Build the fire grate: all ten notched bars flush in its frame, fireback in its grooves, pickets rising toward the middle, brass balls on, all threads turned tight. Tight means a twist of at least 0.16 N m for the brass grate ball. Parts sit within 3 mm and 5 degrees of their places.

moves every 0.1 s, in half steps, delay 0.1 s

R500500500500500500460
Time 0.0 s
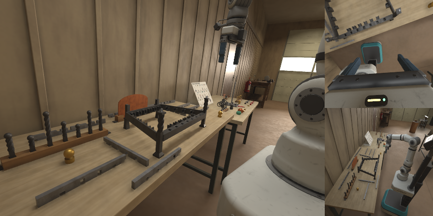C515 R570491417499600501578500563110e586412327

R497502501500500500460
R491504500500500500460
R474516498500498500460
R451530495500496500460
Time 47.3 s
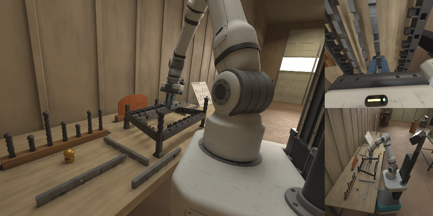C515 R511553441488598484580500440011e536425393

R501498498
hold
hold
R500498500
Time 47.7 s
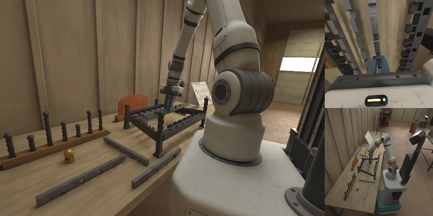C515 R511554440488598484579500439011e536425393

R500502500
R498506499
R499508497
R501508498
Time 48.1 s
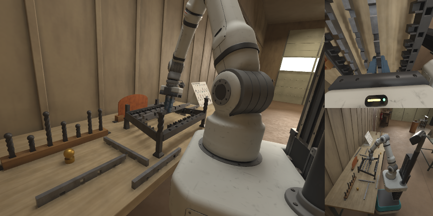C515 R511556440488598484579500439011e536426394

R502506501
R500506500
R500506500
R500506500
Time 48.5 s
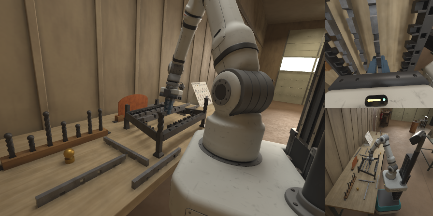C515 R511559440488598484579500439011e535427396

R502506501
R502508501
R502508501
R502506501
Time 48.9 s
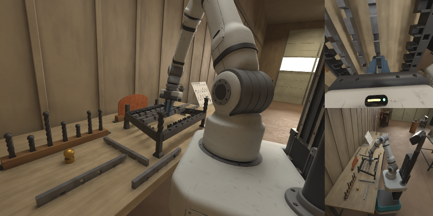C515 R511561440488598484579500439011e535428398

R500506500
R500508500
R500508500
hold
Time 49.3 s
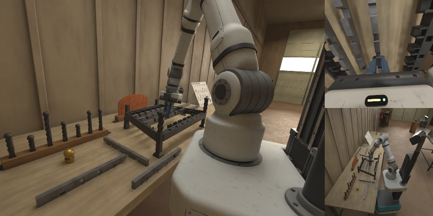C515 R511563440488598485579500439012e534429399

hold
R500496500
hold
hold
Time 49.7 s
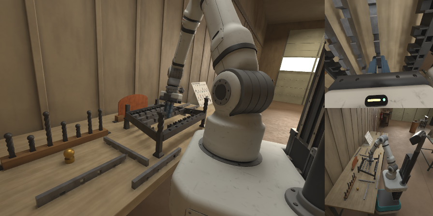C515 R511563440488598484579500439011e534429399

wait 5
R500500500500500500522
hold
hold
hold
